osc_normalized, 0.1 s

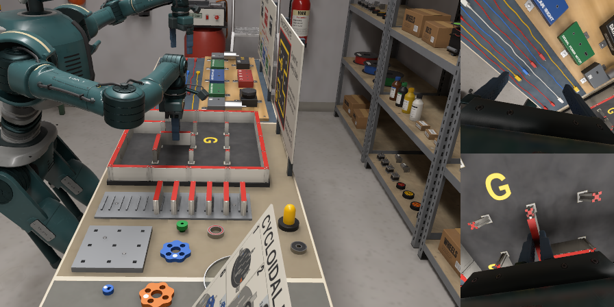R 409 -74 901, 0 0 -100, 0 -100 0, 11. L 386 438 1037, 0 0 -100, 57 -82 0, 110. Base. Camera 532 -1289 1448, 3 89 -45, 100 -2 3

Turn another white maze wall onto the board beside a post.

[0.000, 0.000, -0.015, 0.000, 0.000, 0.000, 1.00, 0.000, 0.000, 0.000, 0.000, 0.000, 0.000, -1.00, 0.000, 0.000, 0.000]
